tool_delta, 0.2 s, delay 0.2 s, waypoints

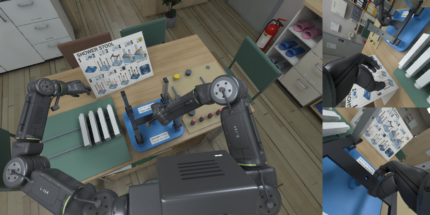R -12 821 394, 9 100 3, -38 0 93, 30, tips 13 18 105, 19 60 106, 5 60 105, -8 36 47, -18 35 43. L -375 691 438, -15 94 32, -92 -1 -38, 35, tips 13 -16 105, 20 -63 106, 5 -63 106, -8 -34 56, -18 -33 50. Base. Camera 1683, 2 88 47, 100 -2 0

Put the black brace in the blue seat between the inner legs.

R501500510500500499486t503532488i499483495m499485494r500500500l500500501 L500500500500498500501t500500500r500500500l500500499 B500500500
